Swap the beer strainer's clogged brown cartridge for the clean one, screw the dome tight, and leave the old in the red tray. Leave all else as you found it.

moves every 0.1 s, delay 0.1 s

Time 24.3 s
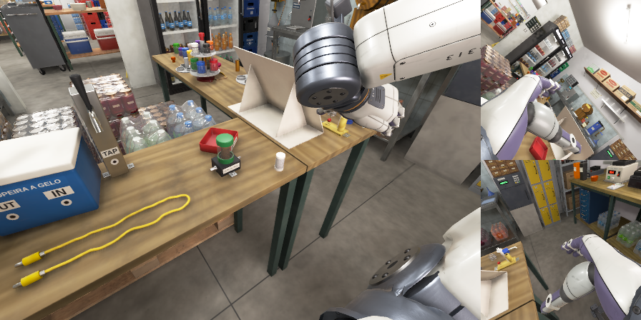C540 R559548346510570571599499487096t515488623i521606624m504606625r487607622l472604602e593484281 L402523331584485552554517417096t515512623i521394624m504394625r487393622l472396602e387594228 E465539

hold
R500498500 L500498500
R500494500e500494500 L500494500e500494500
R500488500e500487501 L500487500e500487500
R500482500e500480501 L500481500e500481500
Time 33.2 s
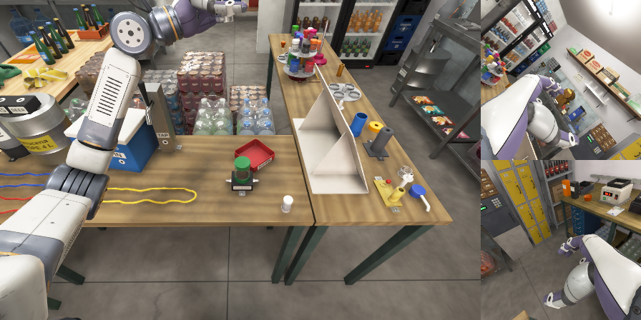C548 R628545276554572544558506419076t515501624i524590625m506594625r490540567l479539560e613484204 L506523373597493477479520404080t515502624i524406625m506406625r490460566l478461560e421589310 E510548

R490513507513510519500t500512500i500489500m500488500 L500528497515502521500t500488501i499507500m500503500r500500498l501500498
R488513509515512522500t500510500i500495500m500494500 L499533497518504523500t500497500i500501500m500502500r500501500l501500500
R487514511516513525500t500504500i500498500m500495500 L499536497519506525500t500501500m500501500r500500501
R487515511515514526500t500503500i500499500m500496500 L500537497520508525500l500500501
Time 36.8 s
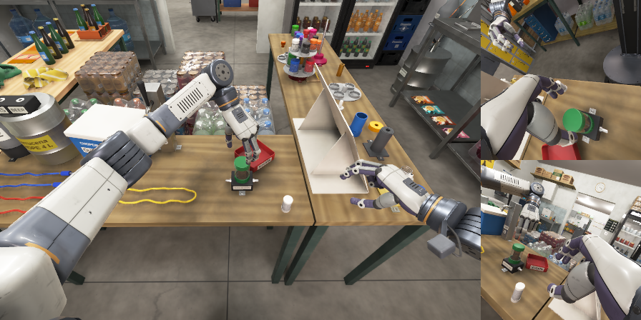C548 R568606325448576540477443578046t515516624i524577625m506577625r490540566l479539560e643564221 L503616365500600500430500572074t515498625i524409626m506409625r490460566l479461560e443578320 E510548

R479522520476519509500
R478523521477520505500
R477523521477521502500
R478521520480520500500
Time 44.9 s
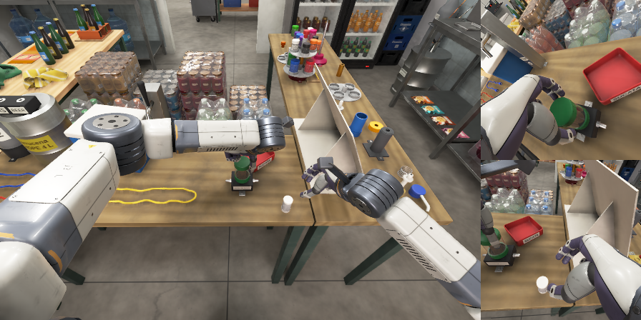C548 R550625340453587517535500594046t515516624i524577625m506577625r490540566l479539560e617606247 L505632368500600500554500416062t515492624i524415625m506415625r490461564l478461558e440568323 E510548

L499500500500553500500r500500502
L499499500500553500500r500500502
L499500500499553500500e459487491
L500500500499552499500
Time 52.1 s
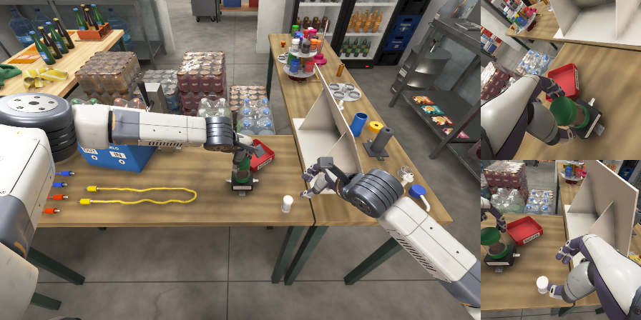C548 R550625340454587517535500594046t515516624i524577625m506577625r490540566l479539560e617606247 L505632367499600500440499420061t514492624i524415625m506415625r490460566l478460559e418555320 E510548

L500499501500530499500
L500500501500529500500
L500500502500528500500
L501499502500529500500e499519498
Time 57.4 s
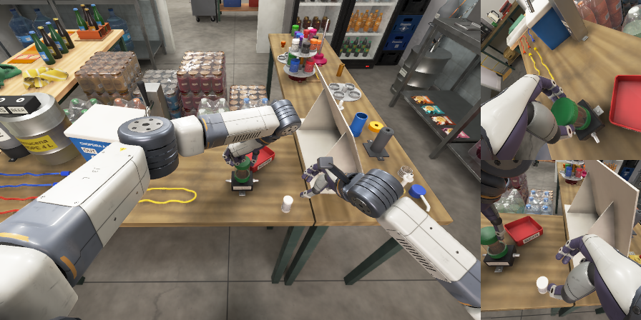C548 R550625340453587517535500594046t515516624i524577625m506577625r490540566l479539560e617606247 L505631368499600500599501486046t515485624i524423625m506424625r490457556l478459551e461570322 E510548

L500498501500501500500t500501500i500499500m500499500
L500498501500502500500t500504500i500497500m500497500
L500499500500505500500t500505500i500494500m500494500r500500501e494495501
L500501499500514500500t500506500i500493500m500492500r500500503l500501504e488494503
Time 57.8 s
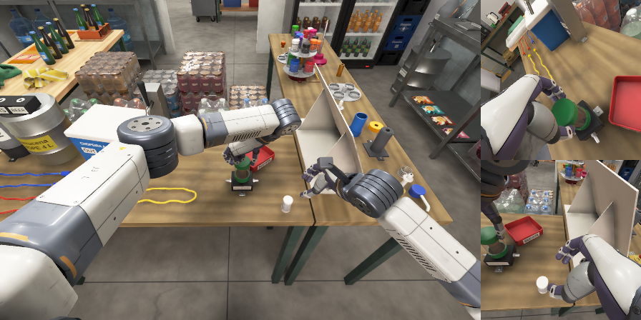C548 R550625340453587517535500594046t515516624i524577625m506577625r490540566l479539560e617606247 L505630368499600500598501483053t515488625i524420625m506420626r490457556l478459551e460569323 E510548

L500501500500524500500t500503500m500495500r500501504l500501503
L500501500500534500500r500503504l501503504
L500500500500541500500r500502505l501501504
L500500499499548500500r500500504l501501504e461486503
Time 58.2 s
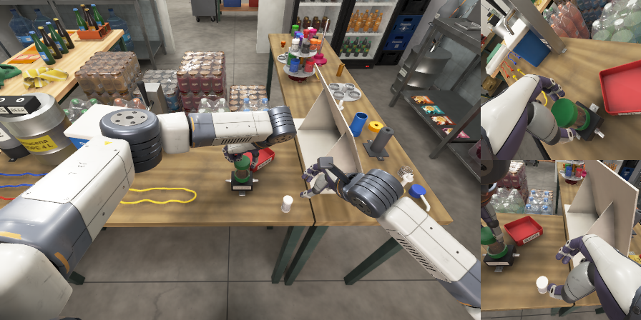C548 R550625340453587517535500594046t515516624i524577625m506577625r490540566l479539560e617606247 L505630368499600500581501442061t515491624i524415625m506415626r490460562l479461556e450566324 E510548

L500500499499552500500r500499503
L499500500499552499500r500500502l500500502
L499501500499553499500e455487495
L500500500500553499500r500501501
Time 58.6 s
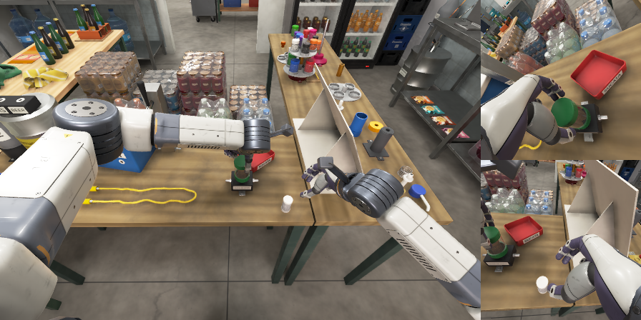C548 R550625340453587517535500594046t515516624i524577625m506577625r490540566l479539560e617606247 L505631368499600499520500402061t515491624i524415625m506415626r490459565l479461559e432560324 E510548

L500500500500553499500e461489491
L500501500500552499500r500500501
L500500500500550499500e476485493
L500500501500542499500e488481497
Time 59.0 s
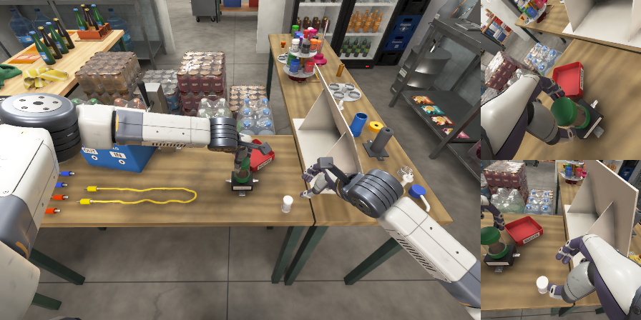C548 R550625340453587517535500594046t515516624i524577625m506577625r490540566l479539560e617606247 L505631367499600500448499414061t515491624i524415625m506415626r490460566l479461559e418556320 E510548

L500499502499534499500
L500500502499530500500
L500500502500529500500
L500500501500529500500
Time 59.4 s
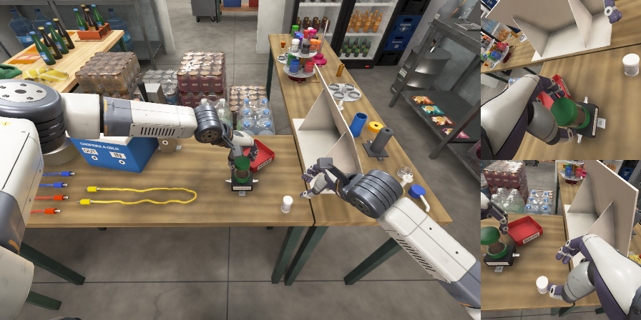C548 R550626340453587517535500594046t515516624i524577625m506577625r490540566l479539560e616606247 L505631368499600500416499446061t515491624i524415625m506415626r490459566l479461559e417551320 E510548

L500500501500529500500e499526498
L500501500500530500500
L500501500500535499500e509538498
L501500500500541499500
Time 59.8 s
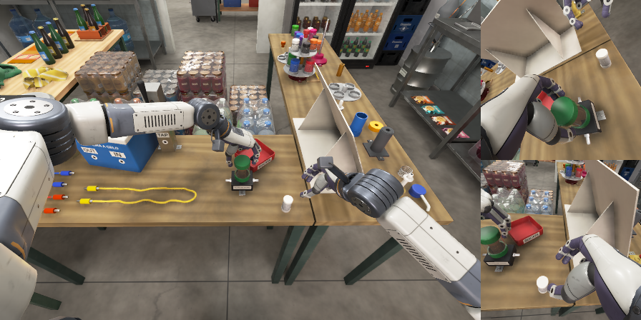C548 R550625340453587517535500594046t515516624i524577625m506577625r490540566l479539560e617606247 L505631368499600500401499487061t515491624i524415625m506415626r490459566l479461559e419562319 E510548

L500502499500546500500
L501500500500551500500
L500500500500551500500
L501500500500550500500
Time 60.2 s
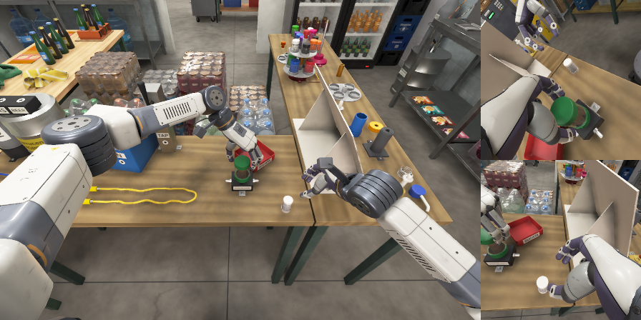C548 R550626340454587517535500594046t515516624i524577625m506577625r490540566l479539560e617606247 L505631368500600500415500552061t515491624i524415625m506415626r490459566l479461559e436569323 E510548

L500500500500544501500t500495500i500505500m500505500
L500500500500536501500
L499500500501525501500i500505500m500505500
Lt500496500i500505500m500505500
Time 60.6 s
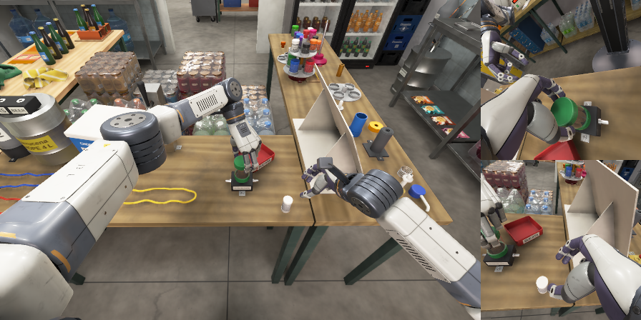C548 R550626340454587517535500594046t515516624i524577625m506577625r490540566l479539560e616606247 L505632368501600499451501587053t515488625i524420625m506420626r490459566l479461559e458568323 E510548

L499499501501500502500i500502500m500502500
L499500501500491501500t501483498i499507499m500507498r500500498l500500499
L499500501500481501500t503469493i498514498m500513496r500500497l501500497e469499502
L499500500500471500500t504465490i498517497m500516495
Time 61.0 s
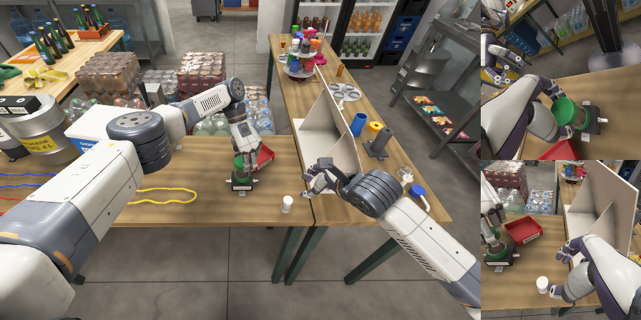C548 R550626340453587517535500594046t515516624i524577625m506577625r490540566l479539560e617606247 L505631368500600500447500585046t514484624i524423625m506423625r490459565l478461559e457568323 E510548

L500499500501461500500t503471492i498515497m500514496r500500497l501499497
L500499500501452500500t503472493i498516497m500515496r500500497l501499497
L500499500501446500500t502478495i499513498m500512497e436498489
L500499500501446499500t502483497i499510499m500509498r500500497l500500498
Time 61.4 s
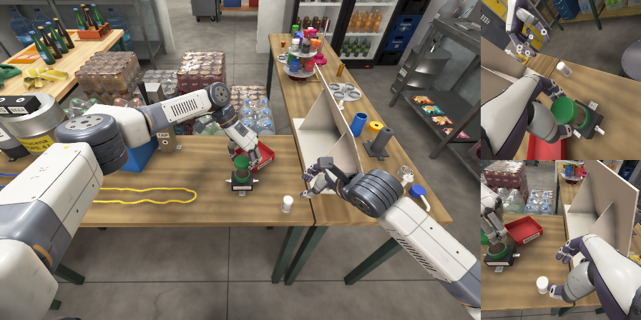C548 R550625340453587517535500594046t515516624i524577625m506577625r490540566l479539560e617606247 L505631368498600500409499541045t514483624i524423625m506424625r490460561l479460555e436569323 E510548

L500498500501450499500t502489498i499507499m500506499l500500498e459479492
L500498500501459499500t502492499i499505499m500505499r500499497l500500498e476465498
L500498500500466500500t502494500i499504500m500504500l500499498e490456502
L500498500500470500500t502492499l500499499e500458504
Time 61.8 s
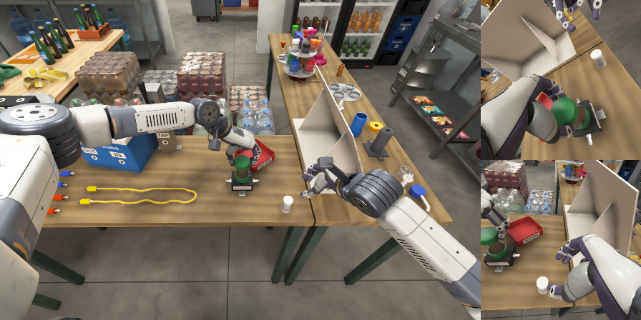C548 R550625340454587517535500594046t515516624i524577625m506577625r490540566l479539560e617606247 L505631368499600500404499472047t514485624i524423625m506423625r490459558l479460552e418556320 E510548

L500499500501471500500t502488499i499507500m500506499r499499499e505460503
L500499499500473500500t502486498i499508499m500507498l500499499e509467503
L500499499500474500500t502487498
L500499499500474500500t502489499i499507499r500499499
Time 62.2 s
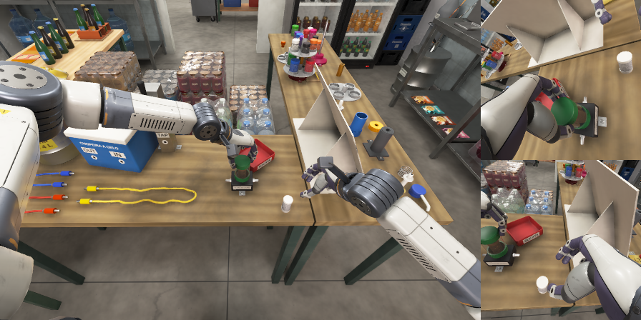C548 R550625340453587517535500594046t515516624i524577625m506577625r490540566l479539560e617606247 L505631368499600500421500438046t514484624i524423626m506424626r490458557l478459551e420543321 E510548

L500499499500472500500t502490499i499506499m500506499
L500499500500464500500m500505499r500499499e507511503
L500498500500455500500
L501498500500449500500t503491499e525512508
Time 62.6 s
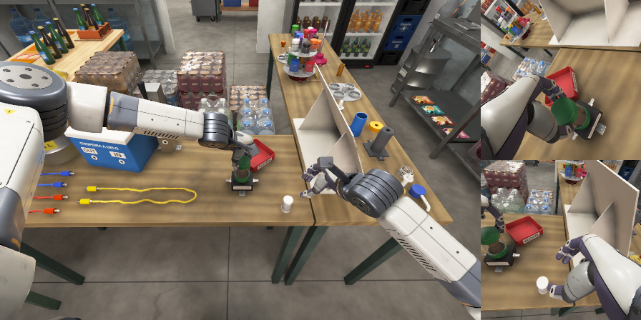C548 R550625340454587517535500594046t515516624i524577625m506577625r490540566l479539560e617606247 L505631368500600500452500412046t514484625i524423626m506423626r490457556l478458551e421545321 E510548

L501498500500446500500
L501498500500443501500e542510509
L501497500500443501500t502489499
L501497500500443501500
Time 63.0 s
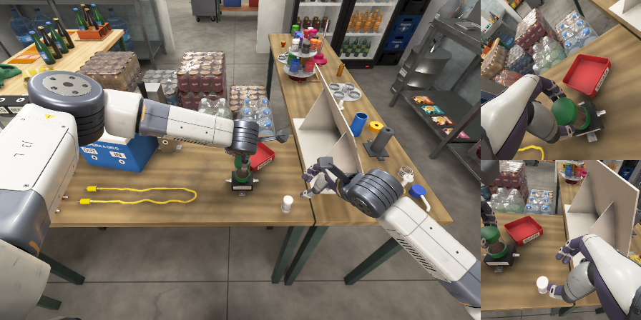C548 R550625340454587517535500594046t515516624i524577625m506577625r490540566l479539560e617606247 L505630368500600500535500406046t515485625i524424626m506424626r490457556l478458551e438552325 E510548

L501497500500444501500e548515502
L501497500500446501500
L501497499500449501500
L501498499499457500500
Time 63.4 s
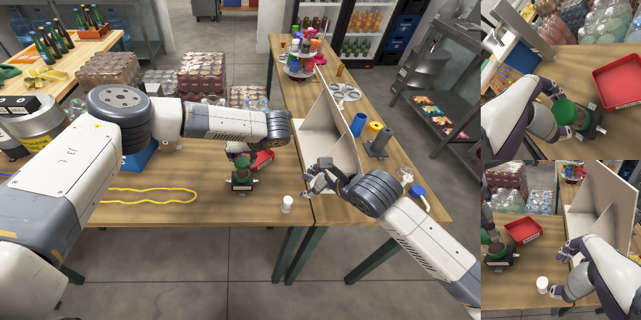C548 R550625340454587517535500594046t515516624i524577625m506577625r490540566l479539560e617606247 L505630368500600501589501455046t513485625i524424626m506424626r490457556l478458551e455559325 E510548

L501498499499466500500t504490499i499504500e526509496
L500498499499479500500
Li500504499
L500499499499497500500t502491499
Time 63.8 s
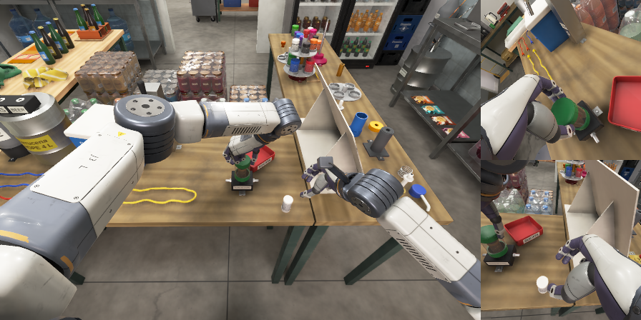C548 R550625340453587517535500594046t515516624i524577625m506577625r490540566l479539560e617606247 L505629368500600501599501485046t516485625i524423626m506424626r490457556l478458551e461561324 E510548

L500501498t500491499i500505499m500504499
Lt500489498i499506499m500505498
L500498499t500487498i499507499m500506498
L500493500
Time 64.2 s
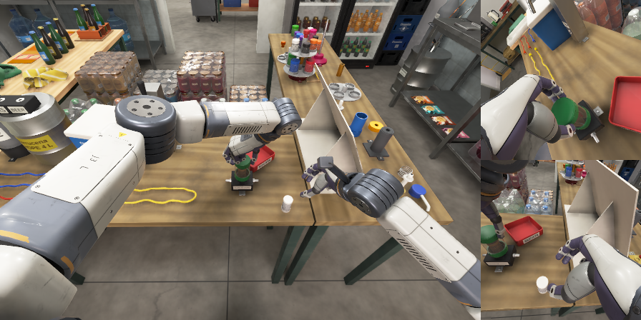C548 R550625340453587517535500594046t515516624i524577625m506577625r490540566l479539560e617606247 L505629368499600500599501486046t516485624i524424625m506424625r490457556l478458551e462561324 E510548

L500485500t500485498i499508499m500507499
L500476500
L499470499
L495467499t500486498i499507499e492474503
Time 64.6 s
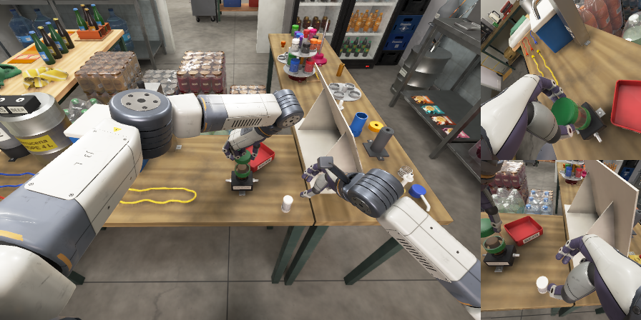C548 R550625340453587517535500594046t515516624i524577625m506577625r490540566l479539560e617606247 L505620368500600500599500486046t516485624i524424625m506424626r490457556l478458551e460556325 E510548

R498500501t500501500 L486470497e484468504
R492501505 L473478495t499487498i499506499m500506498e471466502
R482502511 L459488492t499488498e462468501
R470502519500501500500 L449494490e454465497
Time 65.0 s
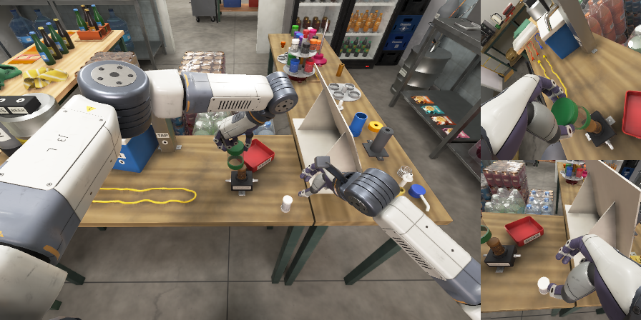C548 R546626342453587517535500594045t515517624i524577625m506577625r490540566l479539560e613608250 L495611366499600501599501486046t515485624i524424625m506424625r490457556l478458551e449543326 E510548

R462503524 L444497489e451472494
R458504527 L443498488t501486498e448482491
R457504528 L445497488t501485498e449490489
R456503529500501500500 L445497488i500507499e447493485
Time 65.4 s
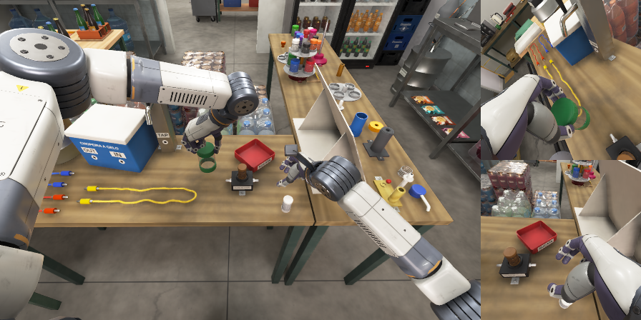C548 R531627353453587517536500593045t515517624i524577625m506577625r490540566l479539560e599611263 L472610361500600501599500486046t515485624i524424625m506424625r490457556l478458551e429535322 E510548

R457504528 L445497488e449494482
R460506525 L447497489e455496481
R465510521 L454497490e461497481
R473516515 L466498493
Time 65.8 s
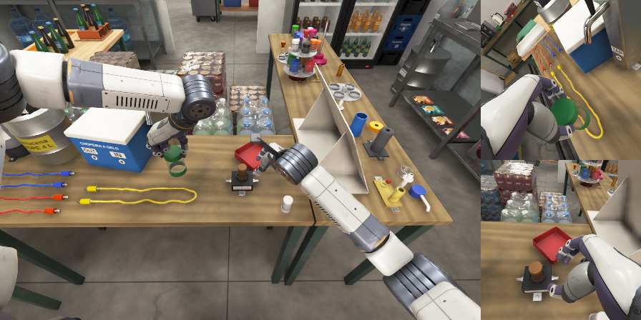C548 R514630363454587517536501593045t515517624i524577625m506577625r490540566l479539560e584611274 L451609356500600500599500486046t515485624i525424625m506424625r490457556l478458551e409533315 E510548

R481519510 L480499496
R486522506 L492499498
R489521505t500509500i500490500m500490500
R493515503t500508499i499496499m500496499 Lt501487498i499506499m500506499
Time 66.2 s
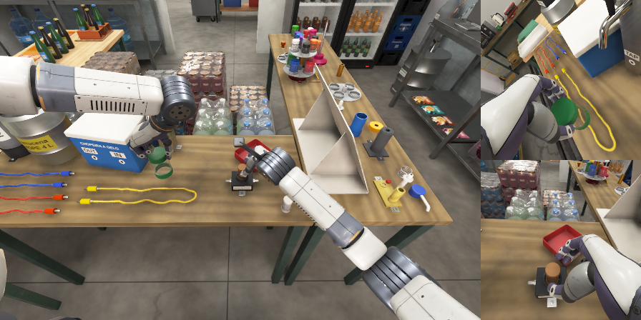C548 R507637367454587517536501593045t515517624i524577625m506577625r490540566l479539560e578613275 L445609355500600500599500486046t515485624i525424625m506424625r490457556l478458551e404533312 E510548

R496509502t500502500i500497500m500498500
R498504501t500503500i500495500m500495500
Ri500496500m500496500
Rt500504500i500495500m500495500
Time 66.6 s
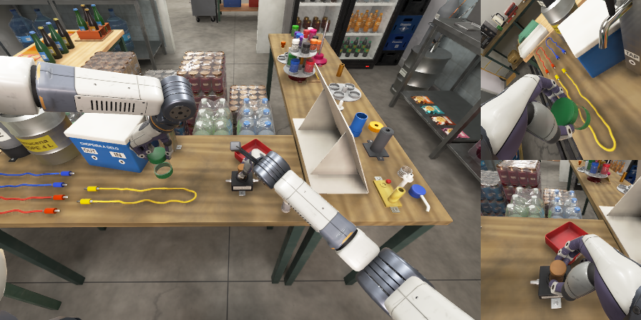C548 R506641368454587518536500593029t515524624i524568625m506568625r490540566l479539560e575613275 L445609355500600500599500486046t515485624i524424625m506424625r490457556l478458551e405533312 E510548

Rt501508498i500496499m500496498
Rt502519495i499490498m500491497r500500497l500500498
Rt503530489i498485495m500486494l501500497
R500499500500501500500t503532487i498484494m500485494r500500497
R500497500t504533487i498483494m499485494r500500497l501501497
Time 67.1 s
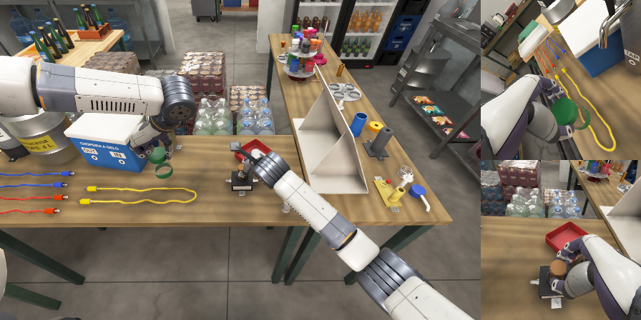C548 R506641367454587518536500593023t515528624i524566625m506565624r490540563l479539557e575614275 L445609355500600500599500486046t515485624i524424625m506424625r490457556l478458551e405533312 E510548

R500495500
R500490500m499484494r500500497l500500498 L500500500
R500485500r500501497l500500498
R501480502
